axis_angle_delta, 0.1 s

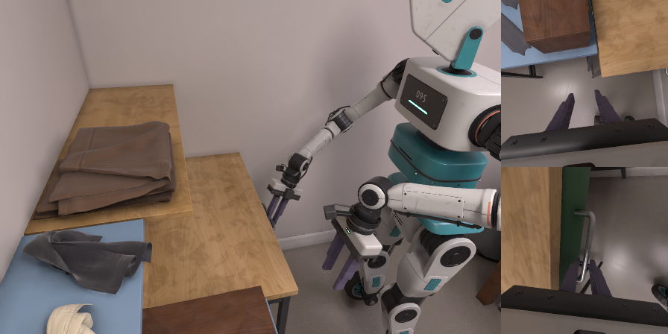R 533 -114 690, 39 23 -89, -90 -13 -42, 24. L 457 328 909, 20 3 -98, 14 -99 0, 50. Base. Camera 736 825 1575, -10 -83 -55, -99 10 3

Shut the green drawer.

right position: -0.2 -0.2 0.5
left position: 0.0 0.0 0.0
base: 0.0 0.0 0.0
